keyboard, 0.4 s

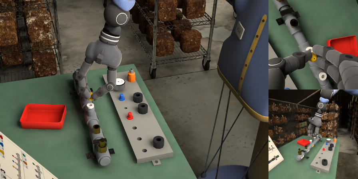R -130 744 1032, -31 93 -21, -93 -26 25, 2, tips 0 -14 176, 15 7 176, -15 15 178. Camera 862, 0 58 82, 100 -1 0

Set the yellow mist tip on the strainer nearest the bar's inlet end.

> a1 f9 s10 x2
